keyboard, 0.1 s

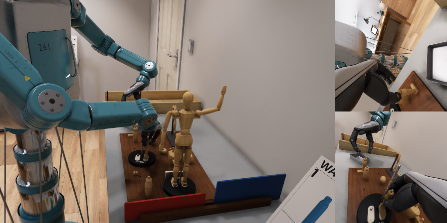R -49 460 844, -23 95 23, 60 -5 80, 11, tips 14 34 124, 23 62 125, 6 59 125. L -135 429 1068, 18 87 -45, 93 0 36, 34, tips 15 -22 124, 24 -71 125, 6 -71 125. Base. Camera 1333, 2 36 93, 100 -6 0

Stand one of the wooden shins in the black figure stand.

R> d1 f3 x11
